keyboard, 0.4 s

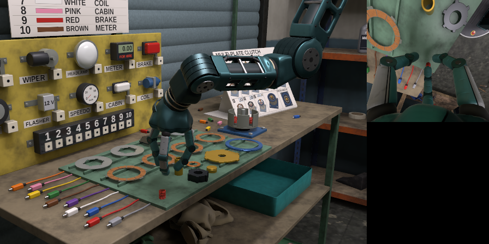R -31 341 876, -6 100 7, 72 9 -68, 32, tips 0 -31 152, 17 10 153, -19 11 153. Base. Camera 414, 0 26 97, 100 -1 0

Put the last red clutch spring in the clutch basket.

> a16 f9 s30 q5 x1
